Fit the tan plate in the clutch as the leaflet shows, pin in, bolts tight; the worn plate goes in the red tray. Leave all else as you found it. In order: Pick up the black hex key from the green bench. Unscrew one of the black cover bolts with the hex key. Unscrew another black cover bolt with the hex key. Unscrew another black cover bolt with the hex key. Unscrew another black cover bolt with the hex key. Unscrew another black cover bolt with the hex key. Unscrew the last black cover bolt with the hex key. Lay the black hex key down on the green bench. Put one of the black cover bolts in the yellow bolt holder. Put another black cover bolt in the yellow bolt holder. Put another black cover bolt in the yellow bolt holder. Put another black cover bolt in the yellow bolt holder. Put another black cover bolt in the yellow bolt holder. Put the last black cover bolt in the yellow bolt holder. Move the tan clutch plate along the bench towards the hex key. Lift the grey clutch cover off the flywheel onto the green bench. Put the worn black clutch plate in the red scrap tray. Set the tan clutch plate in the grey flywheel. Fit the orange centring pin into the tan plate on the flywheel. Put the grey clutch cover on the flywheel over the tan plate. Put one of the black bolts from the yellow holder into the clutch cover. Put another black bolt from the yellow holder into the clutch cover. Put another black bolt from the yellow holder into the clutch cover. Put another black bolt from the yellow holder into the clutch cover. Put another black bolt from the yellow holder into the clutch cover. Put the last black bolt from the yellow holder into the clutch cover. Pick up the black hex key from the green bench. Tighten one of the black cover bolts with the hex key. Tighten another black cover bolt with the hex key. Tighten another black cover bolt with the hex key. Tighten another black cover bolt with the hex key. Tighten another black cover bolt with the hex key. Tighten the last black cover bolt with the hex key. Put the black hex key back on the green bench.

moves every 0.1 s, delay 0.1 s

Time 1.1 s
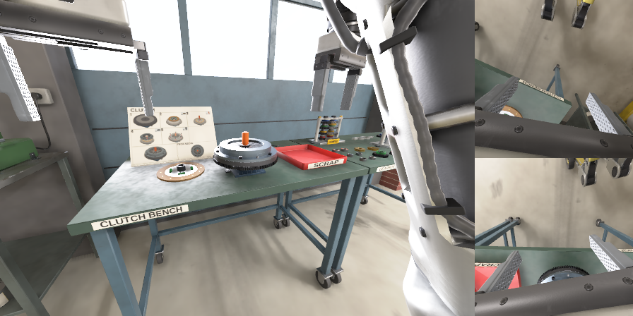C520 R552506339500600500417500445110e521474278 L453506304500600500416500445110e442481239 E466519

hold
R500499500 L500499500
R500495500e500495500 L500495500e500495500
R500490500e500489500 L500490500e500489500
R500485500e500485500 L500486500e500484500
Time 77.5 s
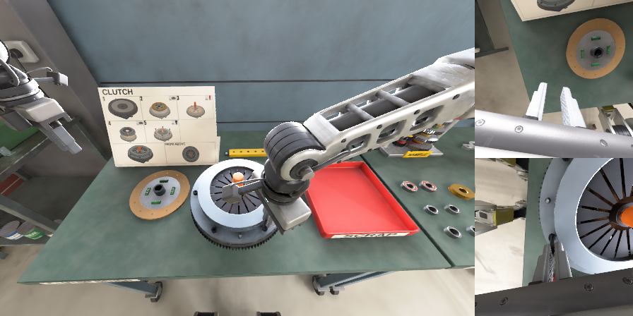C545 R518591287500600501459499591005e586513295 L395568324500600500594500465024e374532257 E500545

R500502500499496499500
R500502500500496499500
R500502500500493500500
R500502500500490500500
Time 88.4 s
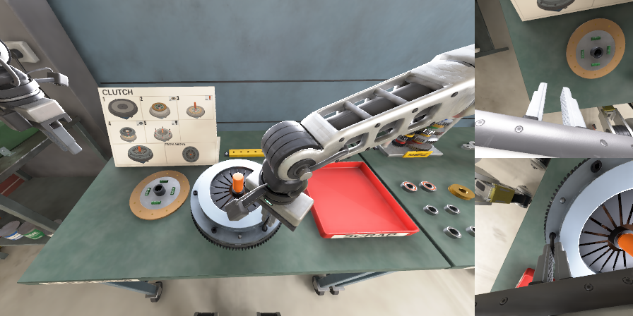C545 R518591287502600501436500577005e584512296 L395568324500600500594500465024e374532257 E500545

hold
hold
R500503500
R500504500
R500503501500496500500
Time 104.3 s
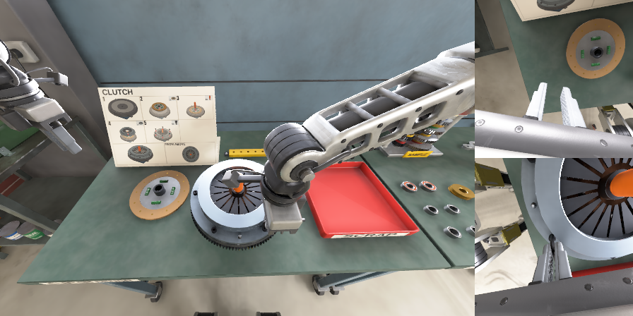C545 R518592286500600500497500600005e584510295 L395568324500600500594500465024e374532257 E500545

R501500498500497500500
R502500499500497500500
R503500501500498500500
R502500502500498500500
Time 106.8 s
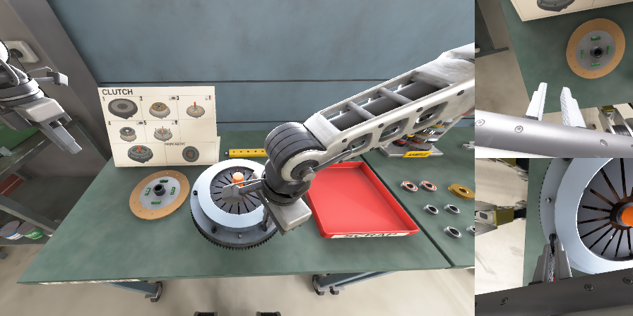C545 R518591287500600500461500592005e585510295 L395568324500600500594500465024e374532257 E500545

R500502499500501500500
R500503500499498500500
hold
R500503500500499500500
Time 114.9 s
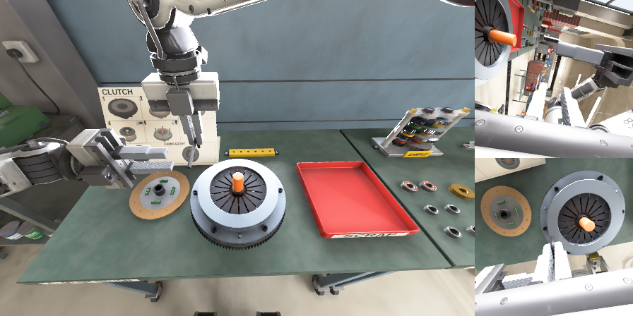C545 R478555315500600500600500503005e545489290 L465553299600500503500400500024e370536240 E500545

L483500499500500500500
L493500500
hold
hold
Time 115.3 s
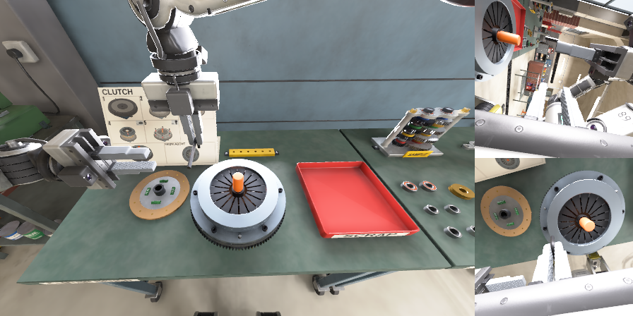C545 R478555315500600500600500503005e545489290 L460553299600500503500400500024e370534238 E500545

hold
L491503503500502507500
L479507509500504516500
L460511521501507527500
R501500499500498500500 L443515531501509536500
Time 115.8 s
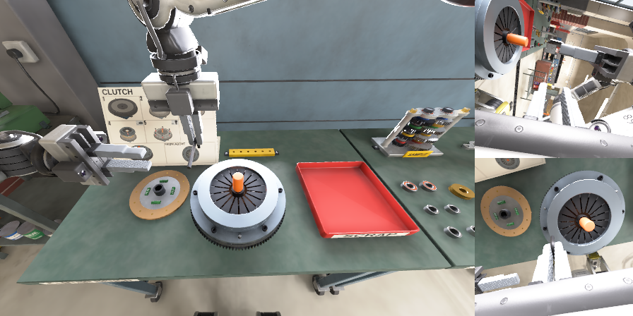C545 R478555315500600500600500503005e545489290 L454555302599516498516401499024e370534240 E500545

R507503495500492500500 L438518526503510542500e503501527
R516506489500483500500 L439519516505511546500
R526509481500472500500 L437517515508511548500
R533512476500463500500 L434515519509511548500
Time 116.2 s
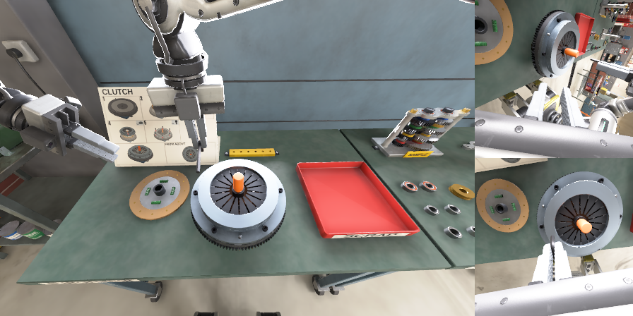C545 R483557312500600500598500521005e553488291 L427562312568572488571431487024e372534251 E500545

R537514474500458500500 L436512522510511544500
R539514472499456500500 L442509522510510538500
R539515472499455500500e540508498 L456506517509508529500
R538515472500455499500 L471504511506506519500
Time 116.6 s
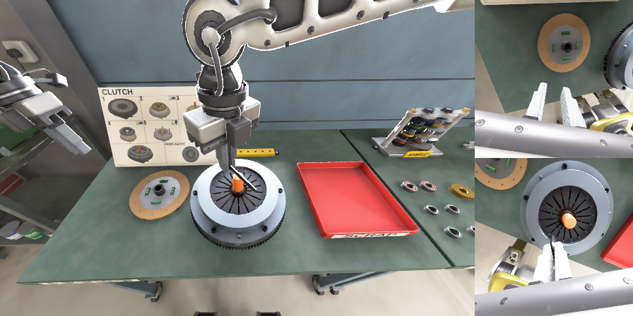C545 R499563300499600500565500576005e571491291 L401567321513599496594486469024e374533257 E500545

R538515472500455499500 L485503505503503510500
R536516474499457500500 L495501502
R527520481499463500500
R517525488500471499500
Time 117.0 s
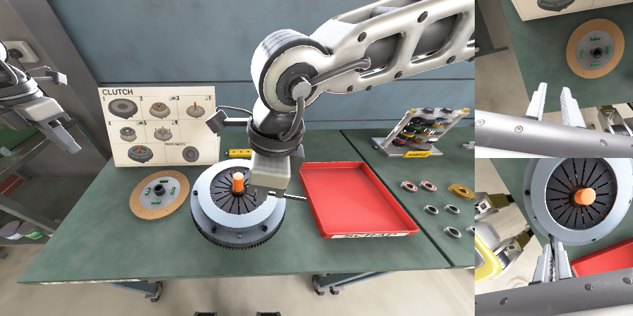C545 R515570288499600500505500600005e586499289 L395568324500600500594500465024e374533258 E500545

R507526495500479499500 L500501500
R502525499500485500500e497513507
R500525501500487500500e495511507
R500524501500488500500
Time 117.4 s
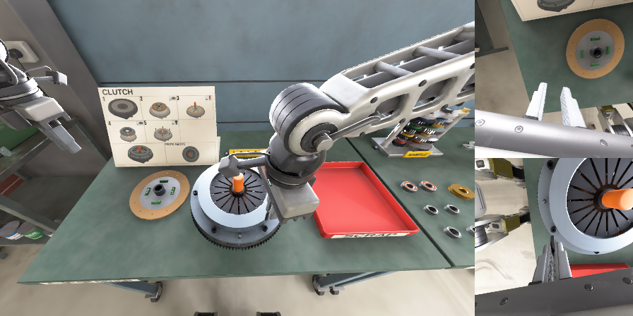C545 R518580286500600500477500597005e586504292 L395568324500600500594500465024e374533257 E500545

R499521501500489500500
R499518500500491500500
R499510500
R500503500500499500500
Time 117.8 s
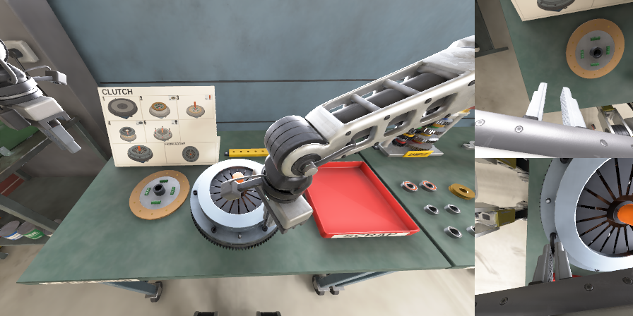C545 R517590286500600500460500592005e584509295 L395568324500600500594500465024e374533257 E500545

hold
hold
R500501501
R500503501500499500500
R500503500500495500500
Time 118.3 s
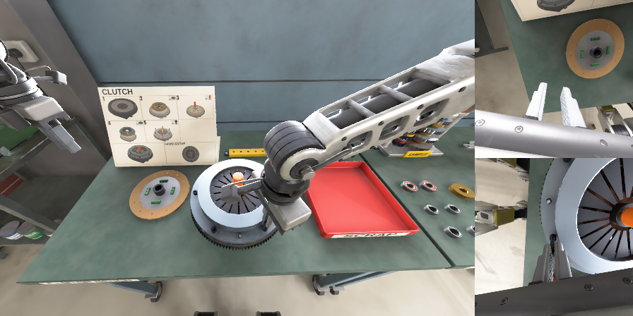C545 R518591287500600500460500591005e584510295 L395568324500600500594500465024e374533258 E500545

R500502500500491500500
R500502500500489500500
R500502500500489500500
R500502500499489500500
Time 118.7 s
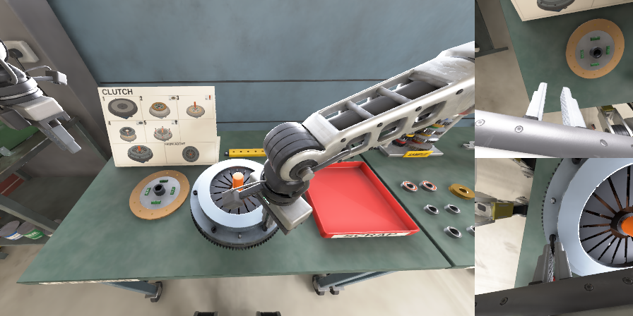C545 R517591287500600501446499584005e584510295 L395568324500600500594500465024e374533258 E500545

R500502500499489500500
R500502500500491500500
R500502499500494500500
R500502499500496500500
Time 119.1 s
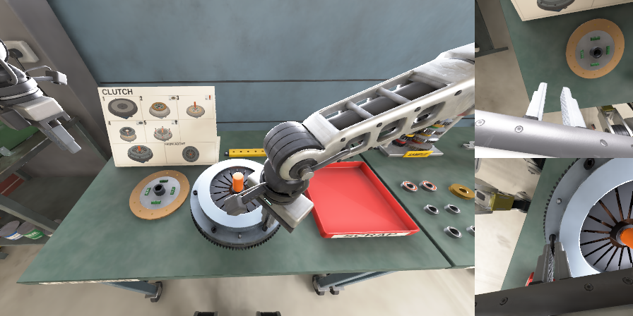C545 R517591287500600501437499577005e584511295 L395568324500600500594500465024e374533258 E500545

R500502499499496500500
R500502500499496500500
R500502500500496500500
R500502500500493500500e497496500
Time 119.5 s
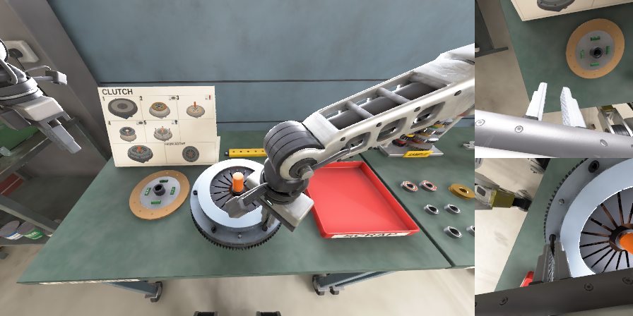C545 R517591287499600500432500573005e585511295 L395568324500600500594500465024e374533258 E500545

R500502500500490499500
R500502500500489499500
R500502500500489500500
R500502499499492500500
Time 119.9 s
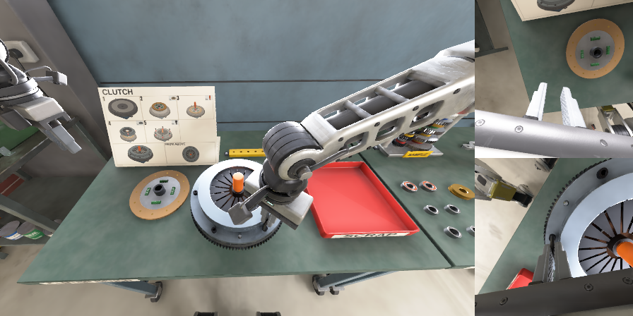C545 R517591287500600500421499561005e584510295 L395568324500600500594499465024e374533258 E500545

R500502499499495500500
R500502499500496500500
R500502499500496500500
R500502499500496500500
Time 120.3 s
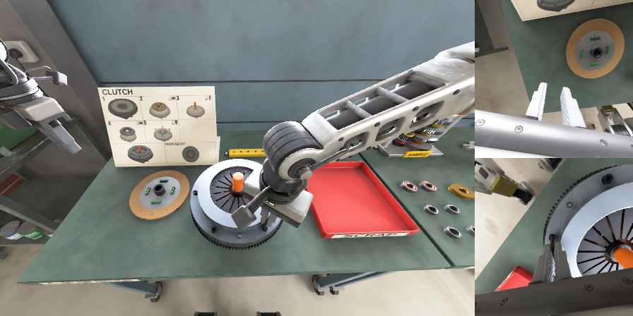C545 R517591288499600500417499556005e584510295 L395568324500600500594500465024e374533258 E500545

R500502499499496499500
R500502499499496499500
R500502499500496500500
R500502499500496500500
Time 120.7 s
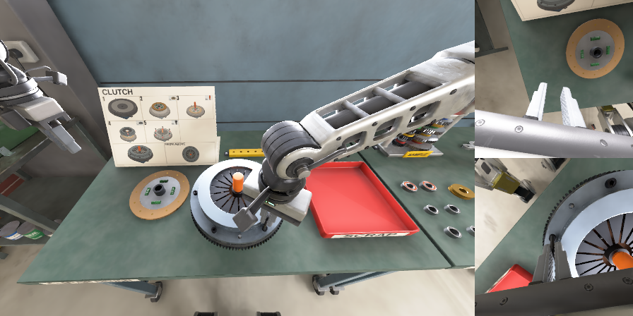C545 R517591288500600500414500551005e584510295 L395568324500600500594499465024e374533257 E500545

R500502499500496500500
R500502499499496500500
R500502499499496500500
R500502500500493500500
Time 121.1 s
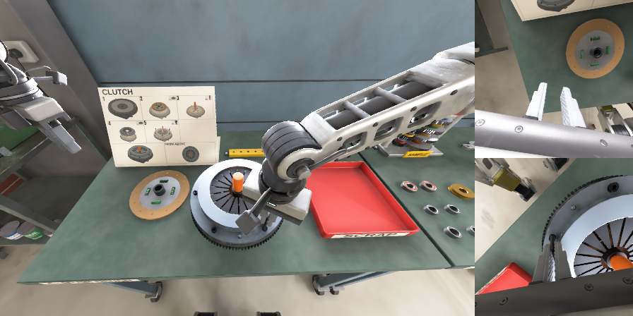C545 R517591288500600500411500546005e584511295 L395568324500600500594500465024e374533257 E500545

R500502500500491500500
R500502500500492500500
R500502499500494500500
R500502499500496500500
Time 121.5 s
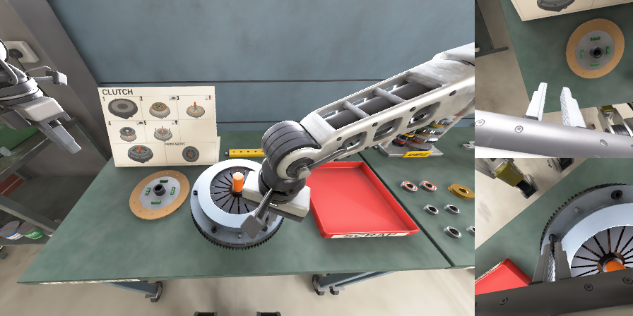C545 R517591288499600500406499535005e584511296 L395568324500600500594500465024e374533258 E500545

R500502499499496499500
R500502499499496499500
R500502499500496500500
R500502499500493500500
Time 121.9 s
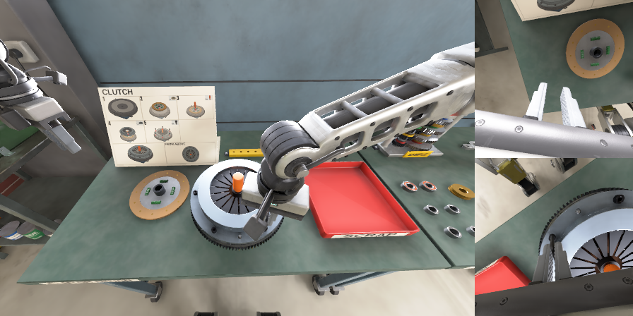C545 R516591288500600500404500530005e584511296 L395568324500600500594499465024e374533258 E500545

R500502499500490500500
R500502499499489500500
R500502499499489500500
R500502499500492500500
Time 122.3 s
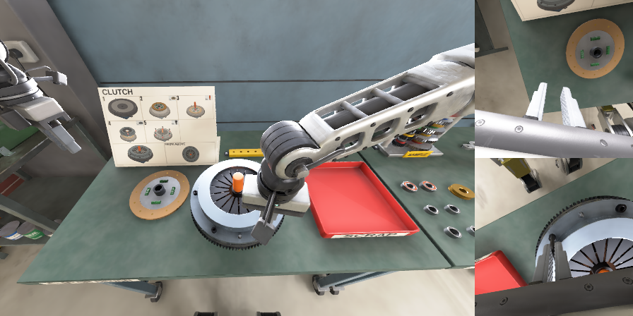C545 R516591288499600500401499514005e584512296 L395568324500600500594499465024e374533258 E500545

R500502499500495500500
R500502499500496499500
R500502499500496499500
R501502499499496500500
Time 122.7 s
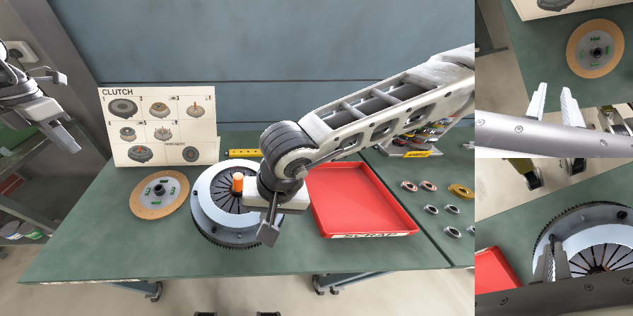C545 R516591288500600500400500508005e583512296 L395568324500600500594499465024e374533258 E500545

R501502499499496500500
R501502499500496500500
R500502499500496500500
R500502499500496499500
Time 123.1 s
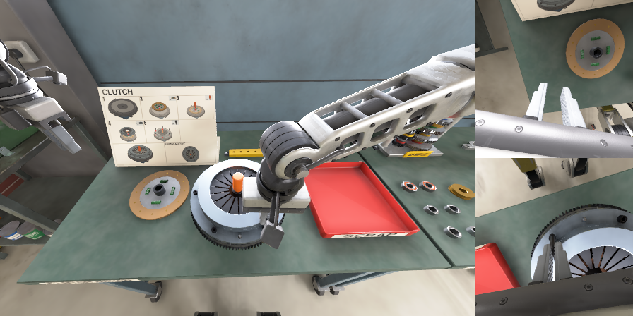C545 R516591288499600500400499502005e584512296 L395568324500600500594499465024e374533258 E500545

R500502499500496499500
R501502500500496500500
R501502500499496500500
R500502499499493500500
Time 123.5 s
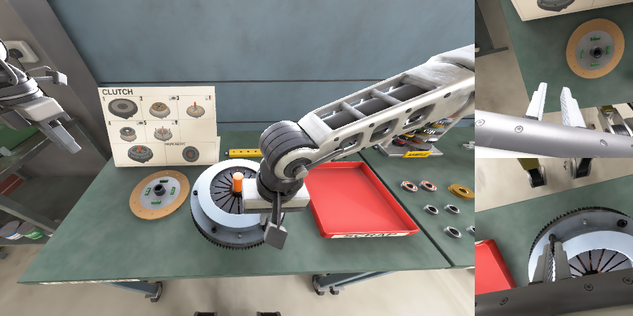C545 R516591288499600500400499496005e584512296 L395568324500600500594500465024e374533258 E500545

R500502499500490500500e497498500
R500502499500489500500
R500502499500488499500
R500502499500488499500
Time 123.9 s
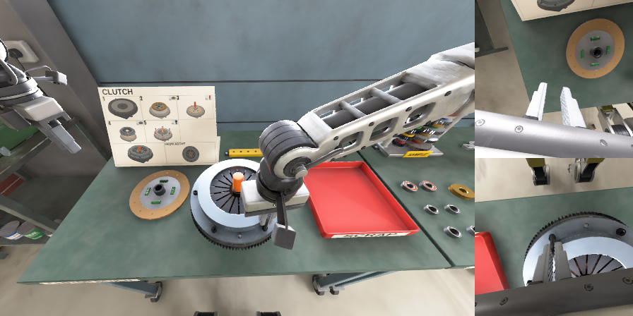C545 R516591288499600500402499482005e583512296 L395568324500600500594499465024e374533258 E500545

R500502500500490500500
R501502500500497500500
R501502500500504500500
R501502500500505500500
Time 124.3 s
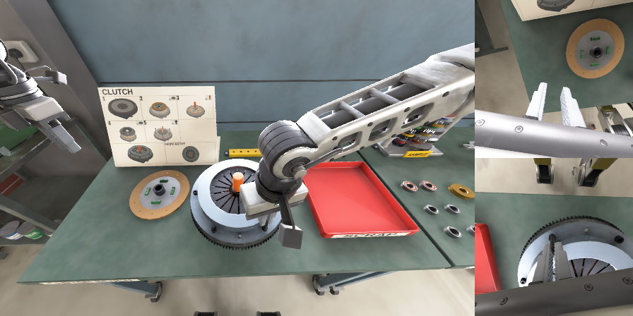C545 R516591288499600500403499475005e583512296 L395568324500600500594499465024e374533258 E500545

hold
hold
R501498499
R501494499500503499500
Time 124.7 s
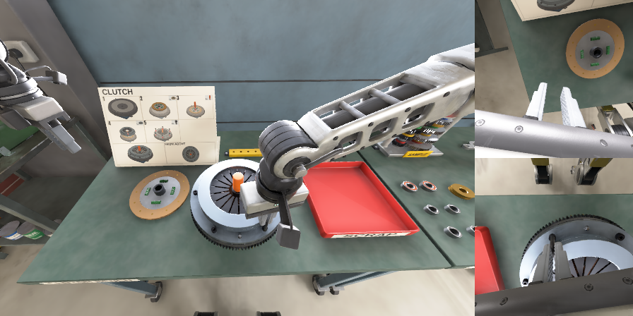C545 R516591288499600500403499477005e583512296 L395568324500600500594499465024e374533258 E500545

R501494500500521499500
R502498500500539500500e501495498
R503501500500547500500
R503501500500549500500
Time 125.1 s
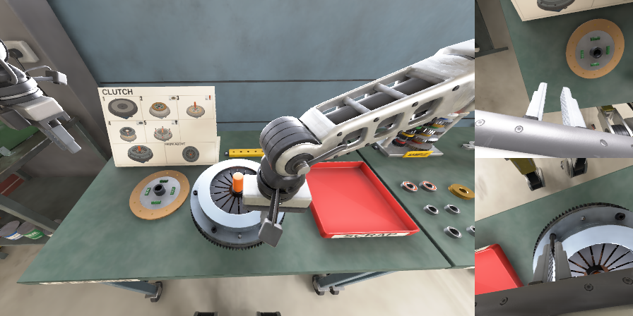C545 R517590287500600500403500525005e584510295 L395568324500600500594499465024e374533258 E500545

R502501499500549500500e501496498
R502501498500549500500
R502501498500549500500
R502500498500549500500
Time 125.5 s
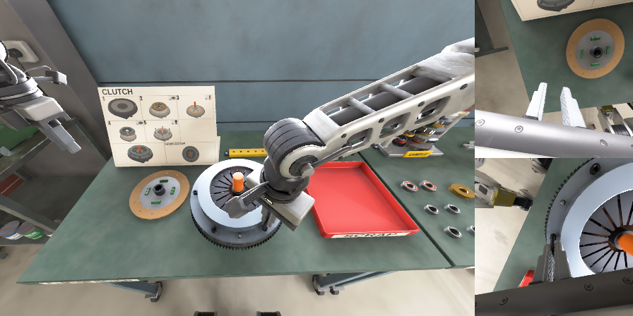C545 R518590287500600500446500584005e584509295 L395568324500600500594499465024e374533258 E500545

R501500498500549500500e497495499
R500501498500546499500
R500501498500529499500
R500500499500510500500
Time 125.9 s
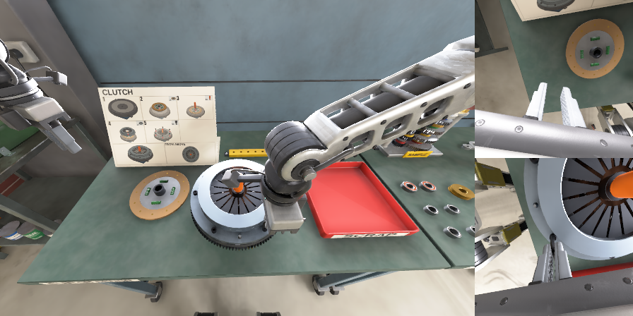C545 R518591286500600500502500600005e584508295 L395568324500600500594499465024e374533258 E500545

hold
R500500500
hold
R500503500
R500504500500499500500
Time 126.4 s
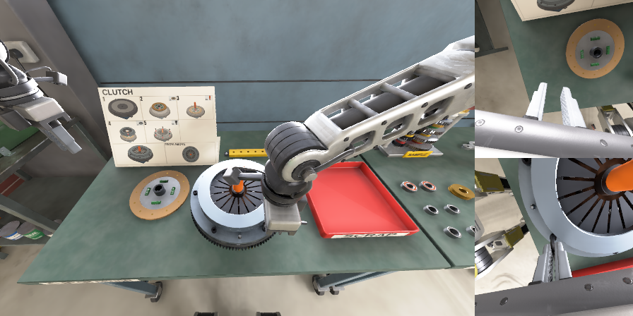C545 R518591286500600500505500600005e584508295 L395568324500600500594499465024e374533257 E500545

R500503500500495500500
R500502501500491500500
R500502501500489500500
R500502501500489500500
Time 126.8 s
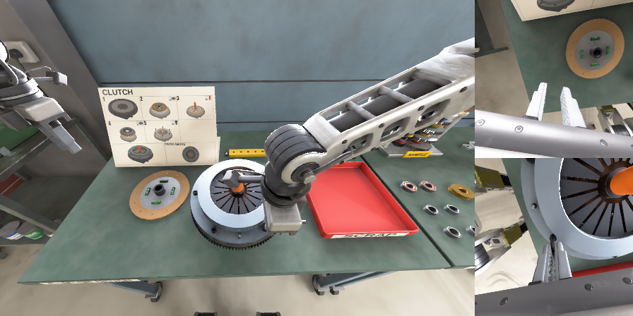C545 R518592286500600500496500600005e584509295 L395568324500600500594500465024e374533258 E500545

R500502501500489500500
R500502501500488500500
R499502500500488500500
R499502500500488500500e498498500
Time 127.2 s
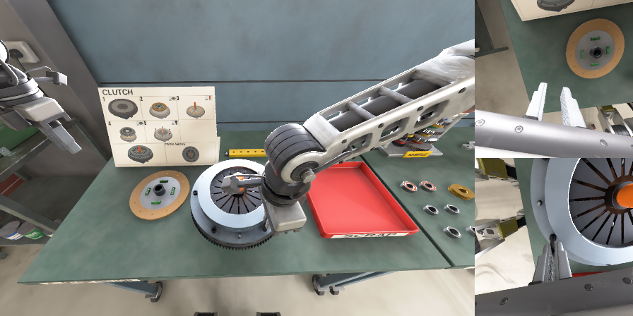C545 R518592286500600500479500598005e584509295 L395568324500600500594500465024e374533258 E500545

R500502500500488500500
R500502501500489500500
R500502500499489500500
R500502500499488500500
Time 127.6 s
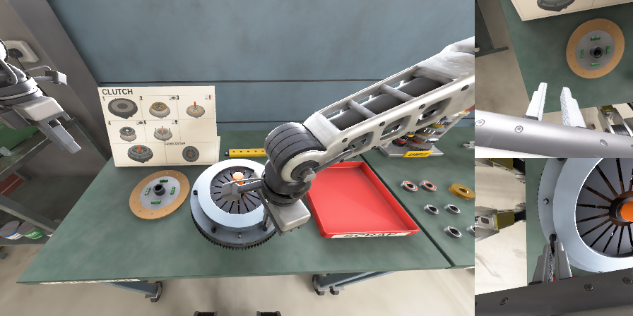C545 R518591287500600500463500593005e584508295 L395568324500600500594499465024e374533258 E500545

R500502500500488500500
R500502500500488500500
R500502500500489500500
R500502500500489500500
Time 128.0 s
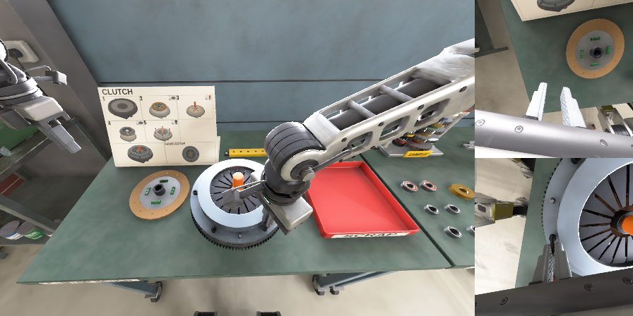C545 R518591287499600500447499585005e584509295 L395568324500600500594499465024e374533258 E500545

R500502500500488499500
R500502500499488499500
R500502500499488500500
R500502500500489500500
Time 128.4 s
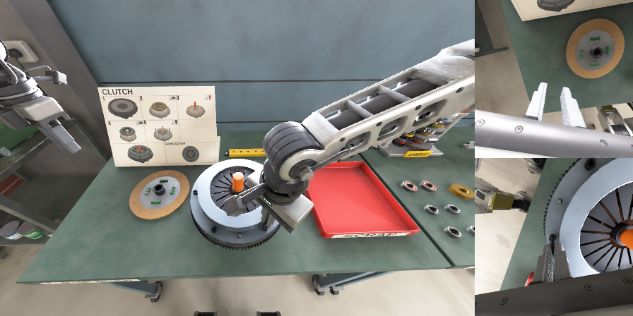C545 R517591287500600500435500576005e584509295 L395568324500600500594499465024e374533258 E500545

R500502500500489500500
R500502500500488499500e497499501
R500502500500488499500
R500502500500488500500
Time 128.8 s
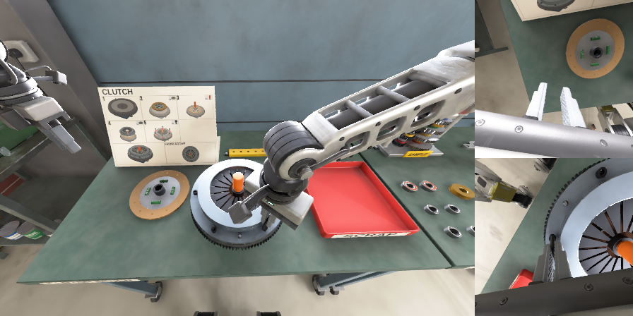C545 R517591287500600500423499564005e584510295 L395568324500600500594499465024e374533258 E500545

R500502500499488500500
R500502500499489500500
R500502500500489500500
R500502500500488500500
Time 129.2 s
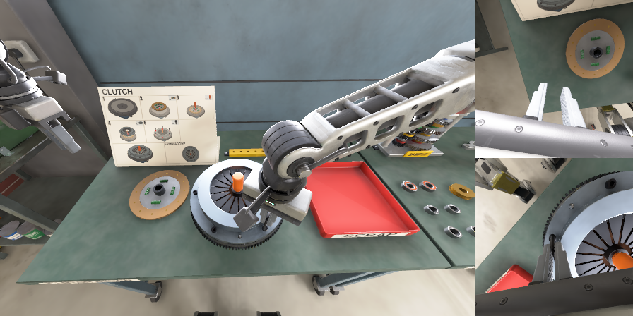C545 R517591288499600500412499548005e584510295 L395568324500600500594499465024e374533258 E500545

R500502500500488499500
R500502500500488499500
R500502500500488500500
R500502499500489500500e498500501
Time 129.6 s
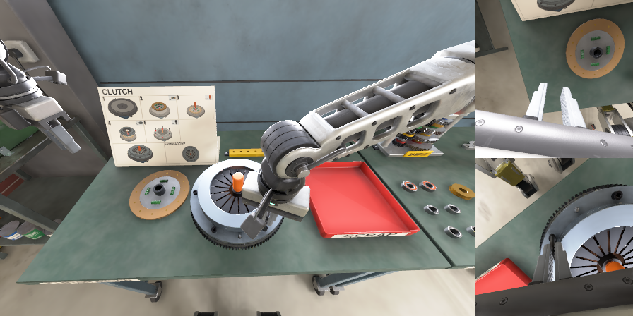C545 R516591288500600500405500532005e584511296 L395568324500600500594499465024e374533258 E500545

R500502499500489500500
R500502500500490499500
R501502500500497499500
R501502500500504500500
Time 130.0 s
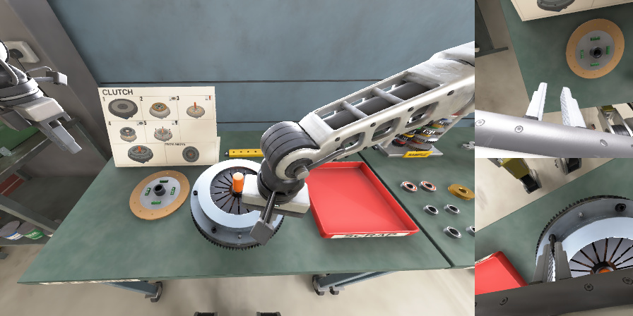C545 R516592288500600500402500518005e583511296 L395568324500600500594499465024e374533258 E500545

R501502500500504500500
hold
hold
R501498500
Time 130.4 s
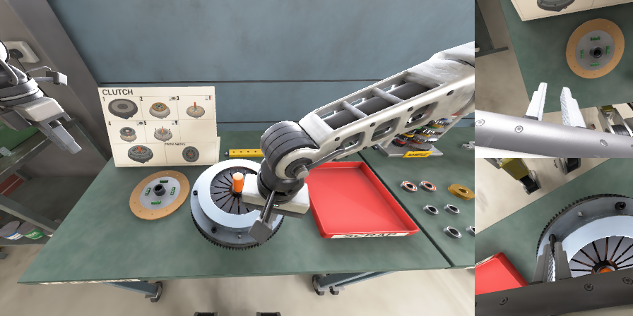C545 R516592288500600500403500522005e583511296 L395568324500600500594499465024e374533258 E500545

R501494500500504500500
R501494500500521500500e501493497
R502498499500539500500e500492497
R502501498500547500500
